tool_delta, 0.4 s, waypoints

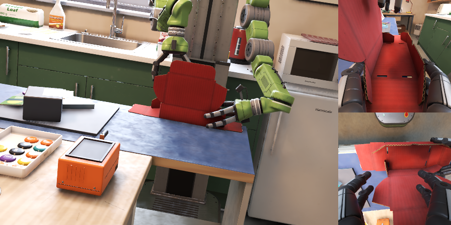R 56 314 1430, 5 98 -19, 99 -7 -14, 103, tips 18 -60 147, 18 60 146, -18 59 147, -18 -59 147. L 212 425 1421, -92 37 14, 15 0 99, 115, tips 19 65 149, 18 -66 149, -18 -66 149, -18 66 149. Base. Camera 452, 4 29 96, 99 -14 0

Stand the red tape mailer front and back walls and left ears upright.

R498501501501501500499i500500500m500501500r500500500 L498498500500500500485t500499501i500504501m500507502r500489502 B500500500
